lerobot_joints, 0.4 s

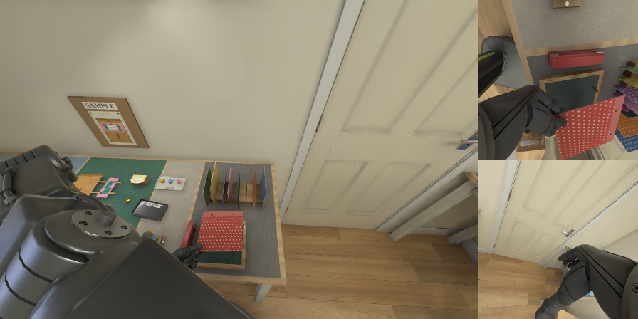R joints 30 115 -8 116 107 -66 22, 403 -400 543, 0 0 -100, 100 0 0, 81, tips 13 -10 103, 18 89 104, 3 90 105, -11 90 102, -24 88 86. L joints 33 80 -124 125 -72 -46 -52, 226 263 108, 90 -42 -10, 13 6 99, 0, tips 13 -35 103, 20 -42 106, 5 -43 105, -9 -36 47, -18 -35 43. Torso joints 867. Base. Head 33 46. Camera 118 43 738, 58 38 -72, 54 -84 0
{"right_j1.pos": 30.1, "right_j2.pos": 114.9, "right_j3.pos": -7.7, "right_j4.pos": 116.1, "right_j5.pos": 107.2, "right_j6.pos": -66.5, "right_j7.pos": 22.4, "right_grip.pos": 100, "right_thumb_x.pos": 12.5, "right_thumb_y.pos": -10.4, "right_thumb_z.pos": 103.3, "right_index_x.pos": 17.8, "right_index_y.pos": 89.0, "right_index_z.pos": 104.3, "right_middle_x.pos": 3.3, "right_middle_y.pos": 89.6, "right_middle_z.pos": 105.3, "right_ring_x.pos": -10.5, "right_ring_y.pos": 89.9, "right_ring_z.pos": 102.2, "right_little_x.pos": -23.7, "right_little_y.pos": 87.8, "right_little_z.pos": 85.8, "left_j1.pos": 32.5, "left_j2.pos": 80.4, "left_j3.pos": -124.3, "left_j4.pos": 125.3, "left_j5.pos": -71.9, "left_j6.pos": -46.5, "left_j7.pos": -52.3, "left_grip.pos": 0, "left_thumb_x.pos": 13.0, "left_thumb_y.pos": -34.7, "left_thumb_z.pos": 103.4, "left_index_x.pos": 20.3, "left_index_y.pos": -42.4, "left_index_z.pos": 105.6, "left_middle_x.pos": 4.9, "left_middle_y.pos": -42.7, "left_middle_z.pos": 104.5, "left_ring_x.pos": -8.8, "left_ring_y.pos": -36.0, "left_ring_z.pos": 46.9, "left_little_x.pos": -18.3, "left_little_y.pos": -34.8, "left_little_z.pos": 43.1, "t1.pos": 866.7, "forward.pos": 0.0, "left.pos": 0.0, "turn_left.pos": 0.0, "pan.pos": 32.8, "tilt.pos": 46.0}

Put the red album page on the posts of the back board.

{"right_j1.pos": 30.1, "right_j2.pos": 114.9, "right_j3.pos": -7.7, "right_j4.pos": 116.1, "right_j5.pos": 107.2, "right_j6.pos": -66.5, "right_j7.pos": 22.4, "right_grip.pos": 100, "right_thumb_x.pos": 12.5, "right_thumb_y.pos": -10.3, "right_thumb_z.pos": 103.3, "right_index_x.pos": 17.8, "right_index_y.pos": 89.0, "right_index_z.pos": 104.3, "right_middle_x.pos": 3.3, "right_middle_y.pos": 89.6, "right_middle_z.pos": 105.3, "right_ring_x.pos": -10.6, "right_ring_y.pos": 89.9, "right_ring_z.pos": 102.2, "right_little_x.pos": -23.7, "right_little_y.pos": 87.8, "right_little_z.pos": 85.8, "left_j1.pos": 31.1, "left_j2.pos": 77.5, "left_j3.pos": -124.4, "left_j4.pos": 121.7, "left_j5.pos": -71.8, "left_j6.pos": -48.2, "left_j7.pos": -54.5, "left_grip.pos": 0, "left_thumb_x.pos": 19.9, "left_thumb_y.pos": -72.7, "left_thumb_z.pos": 75.6, "left_index_x.pos": 12.3, "left_index_y.pos": -18.6, "left_index_z.pos": 91.5, "left_middle_x.pos": 3.3, "left_middle_y.pos": -22.7, "left_middle_z.pos": 90.5, "left_ring_x.pos": -9.1, "left_ring_y.pos": -36.2, "left_ring_z.pos": 46.4, "left_little_x.pos": -17.9, "left_little_y.pos": -34.4, "left_little_z.pos": 43.2, "t1.pos": 866.7, "forward.pos": 0.0, "left.pos": 0.1, "turn_left.pos": 0.0, "pan.pos": 32.8, "tilt.pos": 46.0}
